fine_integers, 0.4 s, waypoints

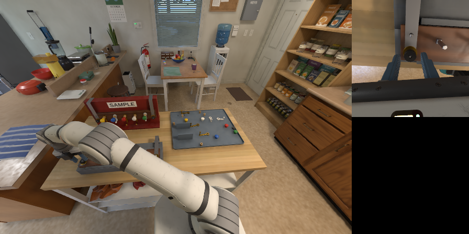R 387 632 112, 0 0 -100, 12 -99 0, 40. Base. Camera 6 141 731, 73 -9 -68, -12 -99 0
38746,63243,11203,31351,1844,72,3961,0,0,0

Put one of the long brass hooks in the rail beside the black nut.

40917,57405,13972,31404,-8,76,3961,9,0,0
